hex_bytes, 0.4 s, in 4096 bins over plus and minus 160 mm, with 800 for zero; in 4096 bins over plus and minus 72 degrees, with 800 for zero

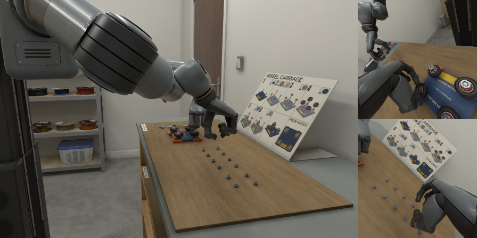R 122 244 763, 0 100 0, 93 0 38, 8, tips 17 29 108, 25 64 109, 6 43 75, -13 40 66. L 64 293 1027, 1 100 0, 15 0 99, 1, tips 16 -33 107, 25 -57 109, 6 -45 63, -14 -43 57. Base. Camera 1243, 0 23 97, 100 0 0

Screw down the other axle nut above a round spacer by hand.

800800800800800800E918008008008008008008008008008008008007FF7E37FE8068058B8FA17E987A82C80C78383A800800800800800800800800800
